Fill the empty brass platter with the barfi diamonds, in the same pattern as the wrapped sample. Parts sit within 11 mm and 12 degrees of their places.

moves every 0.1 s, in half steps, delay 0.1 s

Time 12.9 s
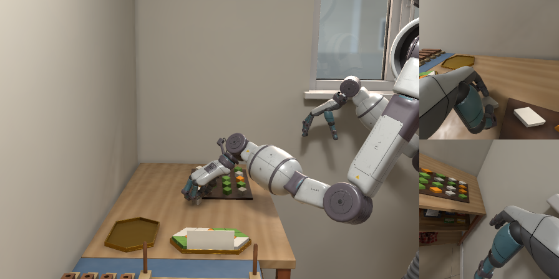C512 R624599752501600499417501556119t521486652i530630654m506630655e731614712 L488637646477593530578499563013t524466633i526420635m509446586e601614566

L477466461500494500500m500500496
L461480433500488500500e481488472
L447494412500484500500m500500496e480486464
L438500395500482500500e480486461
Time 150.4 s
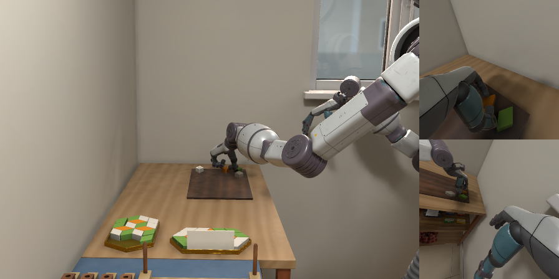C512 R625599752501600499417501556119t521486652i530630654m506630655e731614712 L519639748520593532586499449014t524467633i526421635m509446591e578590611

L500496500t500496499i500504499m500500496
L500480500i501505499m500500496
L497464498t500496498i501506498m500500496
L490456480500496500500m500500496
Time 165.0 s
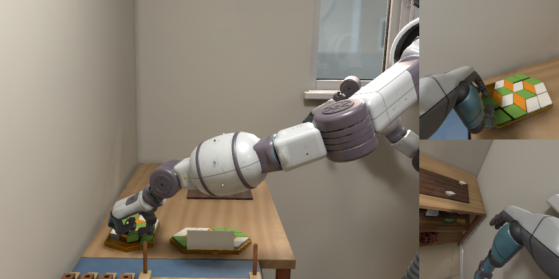C512 R624599752501600499417501556119t521486652i530630654m506630655e731614712 L446635552501593537600500498012t524465633i526421636m509445579e574547494

L500520500
L503518500
L504510498
L504504498
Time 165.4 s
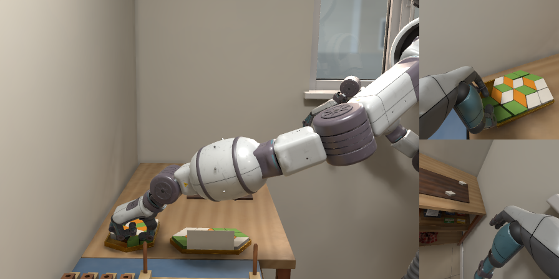C512 R624599752501600499417501556119t521486652i530630654m506630655e731614712 L446638552501593537600500497012t524465633i526421636m509445579e574549495

hold
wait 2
Lt500495498i501506497
L500502500t500498499i500502499
Lt500501500i500499500
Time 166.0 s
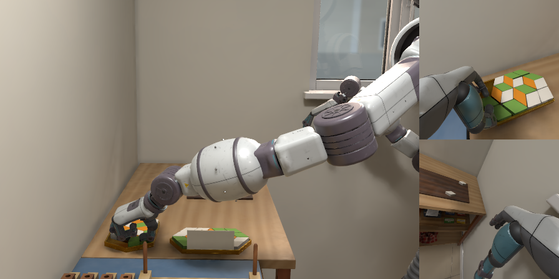C512 R624599752501600499417501556119t521486652i530630654m506630655e731614712 L447638552501593537600500497012t524465633i526421636m509445579e574549494

L500498500
L500486500t500502500i500499500e498484493
L499474504t500502500i500498500m500500501
L504468524500502500500t500505500i499494499m500501507
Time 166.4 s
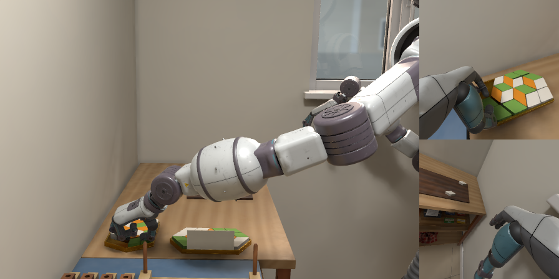C512 R624599752501600499417501556119t521486652i530630654m506630655e731615712 L447637552501593537600500498014t524467633i526420636m509445579e573547493

L513476551500504500500t500503500m500500507
L520486585500508500500t500501500m500500507
L522496614501510498500m500500507
L526500638501510498500m500500506
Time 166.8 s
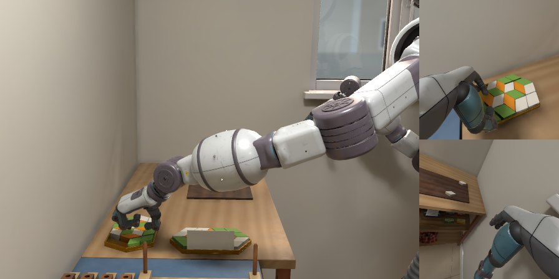C512 R625599752501600500417501556119t521486652i530630654m506630655e731615712 L450632567503593537600500493020t524470633i525414635m509446588e572548495

L530500646500510500500m500500504
L532498650502512501500e478534547
L532500650500512500500m500500501
L532500650500512500500
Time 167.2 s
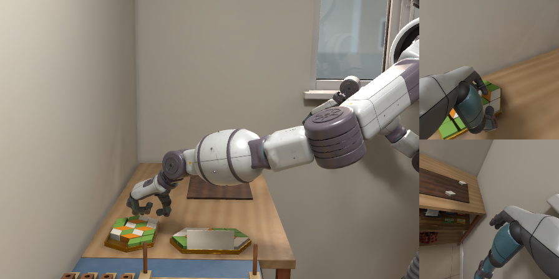C512 R624599752501600500417501556119t521486652i530630654m506630655e731614712 L456632594505593537599500486020t524469633i525414635m509446592e568555505

L534502651500512500500
L532500650500510500500
L531498652503510500500e475540580
L531498652503512500500
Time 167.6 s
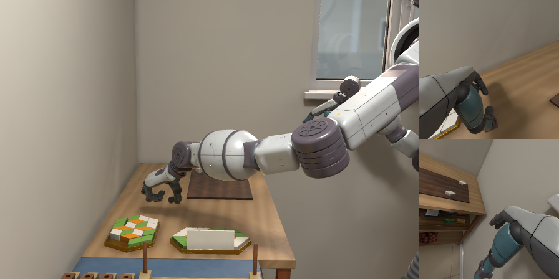C512 R624599752501600500417501556119t521486652i530630654m506630655e731614712 L463632628509593537597500478020t524469633i525414635m509445592e564565520

L530500649500512500500
L532500650500512500500
L532500650500510500500
L532500650500510500500e481524608
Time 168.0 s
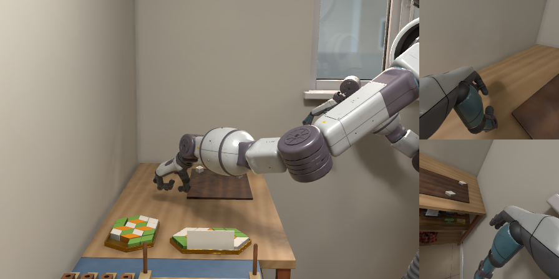C512 R624599752501600500417501556119t521486652i530630654m506630655e731614712 L469633655512592536595499470020t524469633i525414635m509445592e559572540

L532498650500510500500e483518612
L532500650500512503500e488514615
L532500650500512503500e493512619
L532500650502510501500e496506624
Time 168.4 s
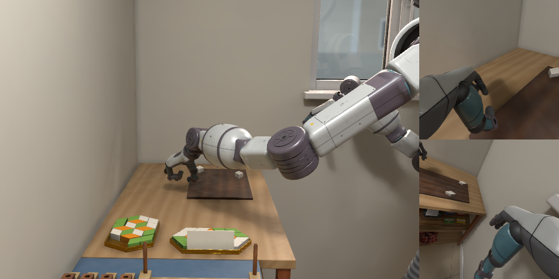C512 R624599752501600500417501556119t521486652i530630654m506630655e731614712 L477633689515593535592500462020t524469633i525414635m509445592e557575564

L532500650500510500500e500500630
L532500650500512500500e504494633
L530498649502510501500e509486637
L530500646500510503500
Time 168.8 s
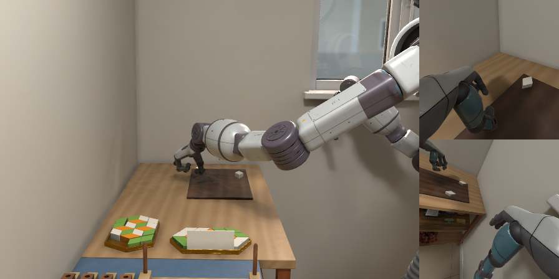C512 R624599752501600500417501556119t521486652i530630654m506630655e731614712 L483633720519592534589499455020t524469633i525414635m509445592e557574591

L529500640500510503500
L527510618500508500500
L519516592500506500500
L509514556
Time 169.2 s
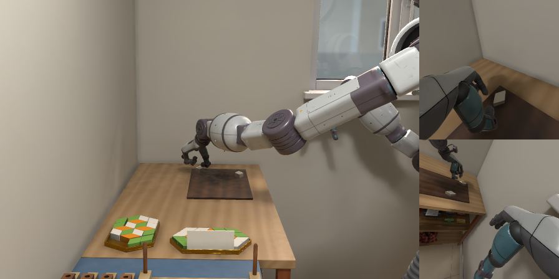C512 R625599752501600499417501556119t521486652i530630654m506630655e731614712 L489634745521592532586498449020t524469633i525414635m509445592e563568618

L505510527
L499506504
L498502499
L498500499502500501500
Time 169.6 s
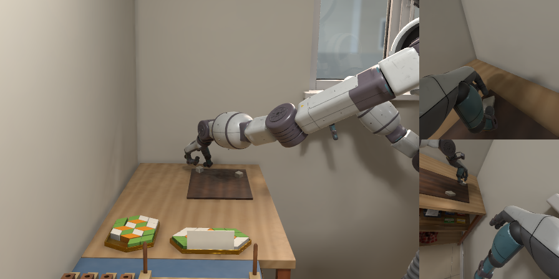C512 R624599752501600499417501556119t521486652i530630654m506630655e731614712 L490635748521592532586499449020t524469633i525414635m509445592e565567623

L500502500
hold
hold
hold
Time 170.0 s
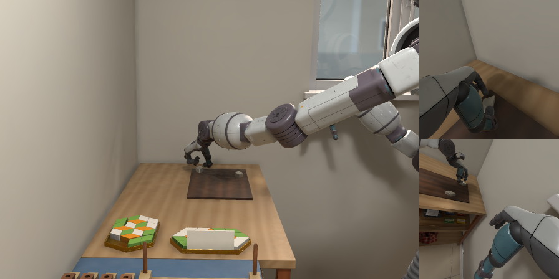C512 R625599752501600499417501556119t521486652i530630654m506630655e731614712 L490635748520592533586500448020t524469633i525414635m509445592e565567623

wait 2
L499510502t500497500i501503500
L497520500499500502500t500495500i501505500
hold
L499506502i500505500
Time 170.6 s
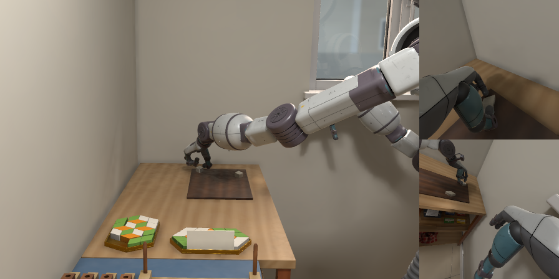C512 R625599752501600499417501556119t521486652i530630654m506630655e731614712 L489638748520592532586500448013t524465633i526418635m509445592e566567624

Li500505500
Lt500502499i500501499
Lt500499498i500503498m500500498
Lt501495497i501505497m500501496
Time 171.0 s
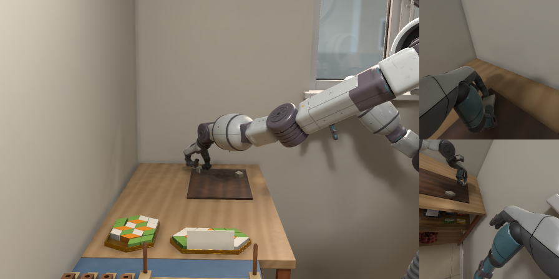C512 R625599752501600499417501556119t521486652i530630654m506630655e731614712 L489638748520593532586500449014t524467633i526420635m509445592e566567624

Lt501494498
Lt500493498i501507498m500500496
Li501508498m500500496
Lt500493498m500500496
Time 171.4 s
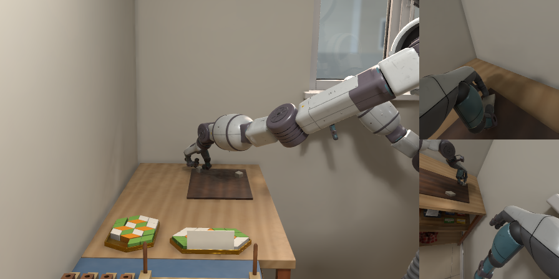C512 R624599752501600499417501556119t521486652i530630654m506630655e731614712 L489638749520593532586500449013t525466633i526420635m509446587e566567624

Lm500500496
L500498500
L500484500m500500496
L500464497
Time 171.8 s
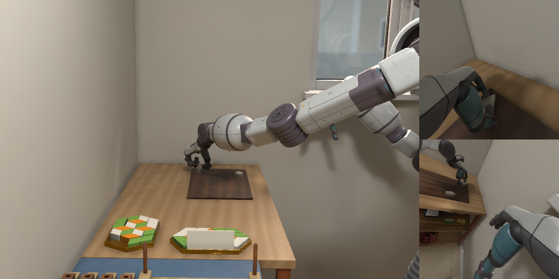C512 R625599752501600499417501556119t521486652i530630654m506630655e731614712 L489638748520593532586500449013t525466634i526420636m509446583e565567624

L495456481500498500500
L489464456500496500500t500492497m500499498e471506436
L481482421501494498500
L473492395501492498500
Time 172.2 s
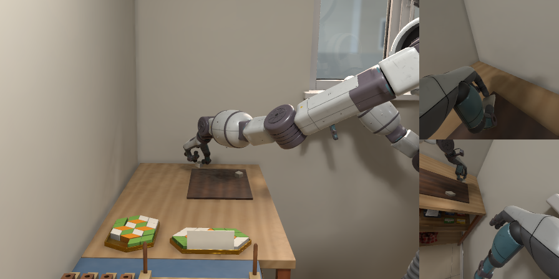C512 R625599752501600499417501556119t521486652i530630654m506630655e731614712 L487630741518593533587500451013t524466634i526420636m509445579e560568612

L468502373500492497500
L464500365501490498500e479520371
L465500360501490498500
L466502359500490497500
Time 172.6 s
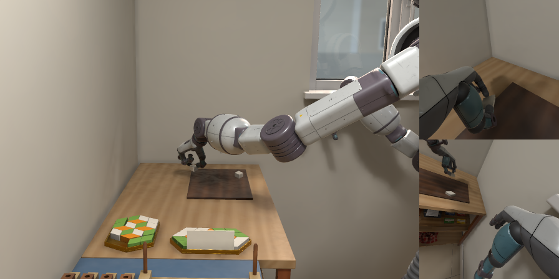C512 R624599752500600499417501556119t521486652i530630654m506630655e731614712 L481630718516592535590501457013t524466634i526420636m509445579e556573586

L465502360500490497500
L462500361500490500500e498496384
L463502359498490499500e499490385
L465502358500490497500e503488390
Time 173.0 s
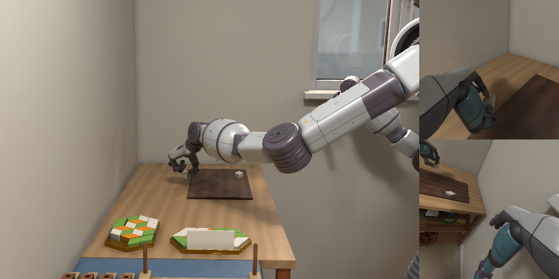C512 R624599752500600499417501556119t521486652i530630654m506630655e731614712 L474630689513593535593501463013t524466634i526420636m509445579e556573562

L465502360500490497500e509486395
L464500362500490500500e511480399
L464498362500490500500
L465502360498490499500
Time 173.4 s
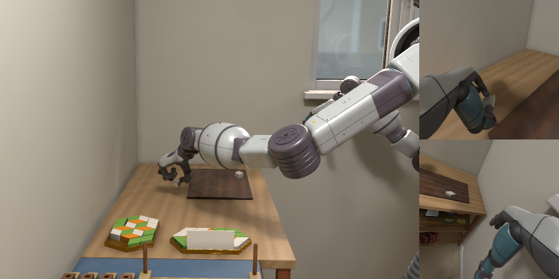C512 R624599752500600499417501556119t521486652i530630654m506630655e731614712 L466630661511593536596500470013t524466634i526420636m509445579e558570541

L467502362501490498500
L464500362500490500500
L465502360500490500500e516464421
L464500362500490500500
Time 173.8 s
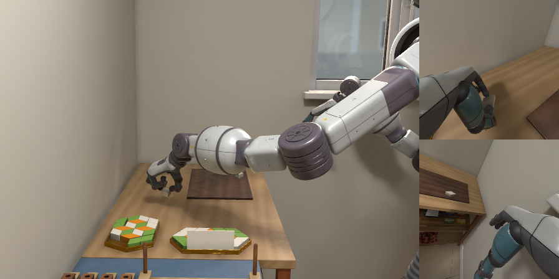C512 R624599752500600499417501556119t521486652i530630654m506630655e731614712 L459630633508592537597500477013t524466634i526420636m509445579e562564523

L465500360498490499500
L465502360500488497500
L464500362500488500500
L464500362500490500500
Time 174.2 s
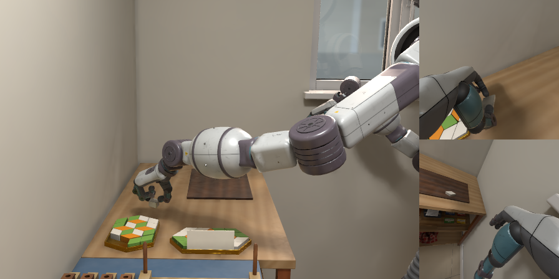C512 R625599752500600499417501556119t521486652i530630654m506630655e731614712 L451630604506592538599500485013t524466634i526420636m509445579e565558510

L467500362500490500500e514464453
L465498360500488500500
L465500363500488500500
L465502370500490500500
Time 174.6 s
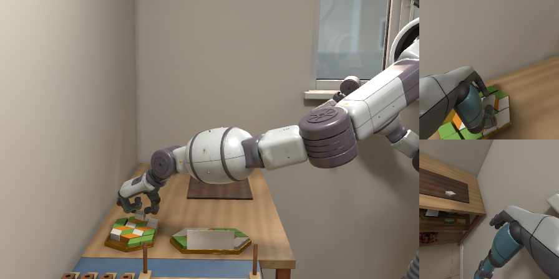C512 R624599752500600499417501556119t521486652i530630654m506630655e731614712 L444630576503592538600500493013t524466634i526420636m509445579e568551502

L471512388497492500500
L478522411497492500500
L487524446
L492514471
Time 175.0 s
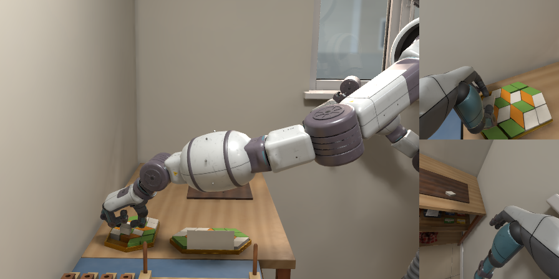C512 R625599752501600499417501556119t521486652i530630654m506630655e731614712 L439633554501593538600500498013t524466634i526420636m509445579e570552501

L497504490
hold
L500500500
hold
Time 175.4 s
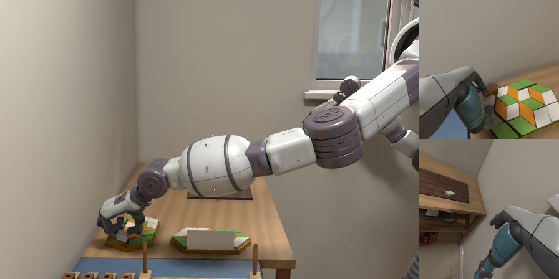C512 R625599752501600499417501556119t521486652i530630654m506630655e731614712 L438634552501593537600500499013t524466634i526420636m509445579e570552501

hold
hold
L500504500502498501500
L500508500
L500518500
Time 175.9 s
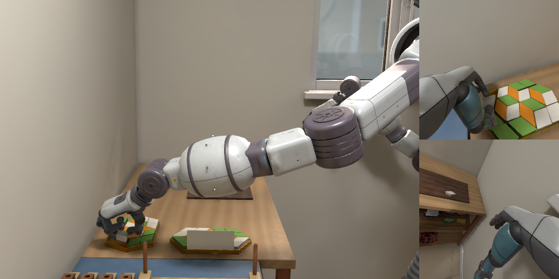C512 R624599752501600499417501556119t521486652i530630654m506630655e731614712 L438635552500592538600500500013t524466634i526420636m509445579e570553501

L498522499
L501520498
L503510500
Li502508496m500499500
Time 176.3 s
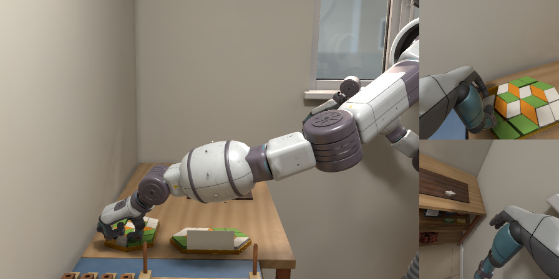C512 R624599752501600499417501556119t521486652i530630654m506630655e731614712 L438638552500592538600500500013t524466634i526420636m509445579e570555502

hold
hold
L500502500
hold
hold
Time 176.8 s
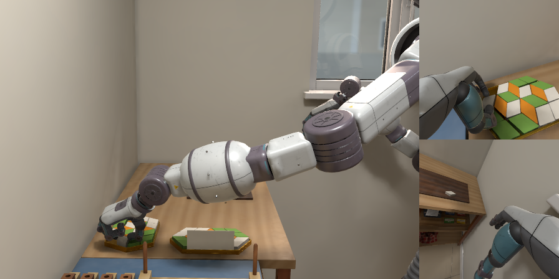C512 R624599752501600499417501556119t521486652i530630654m506630655e731614712 L438638552500592538600500500013t524466634i527420635m509444579e570555502

Lt500496498i500504498
L500502500t499500500i500501500
Lt500501500i500499500
L500498500
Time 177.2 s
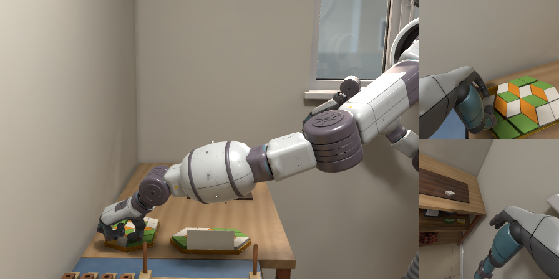C512 R625599752501600499417501556119t521486652i530630654m506630655e731614712 L438638552500592538600500500014t524466633i527420636m509444579e570555502

L501486498t500502500i500498500
L503474502t500502500i500497500m500500501
L511470521500502500500t500503500i499495500m500501506
L525478545500504500500t500502500m500500507e501476483
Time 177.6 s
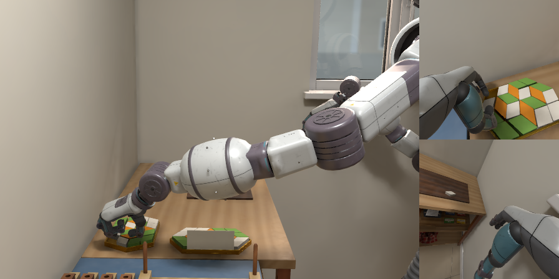C512 R624599752501600499417501556119t521486652i530630654m506630655e731614712 L439634553500593538600500499018t524468633i526416636m509445581e570552500

L541488578500506500500m500500507
L554496603500508500500m500500507
L564502622501510498500m500501506
L568500630501512498500m500501505
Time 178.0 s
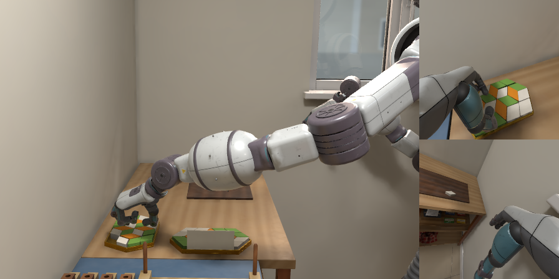C512 R625599752501600499417501556119t521486652i530630654m506630655e731614712 L449633573502593538600501494020t524470633i526414636m509445590e571550498

L570498634501512498500
L572500635500512500500
L572500635500512500500e493528525
L572500635501514498500e490532533
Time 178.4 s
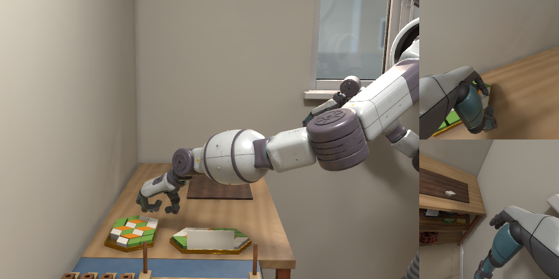C512 R625599752501600500417501556119t521486652i530630654m506630655e731614712 L464633600505593537599501486019t524470633i526414636m509446593e571555501

L569498636501512498500e489538540
L572500635501512498500e490544548
L572500635500512500500
L570498634500512500500
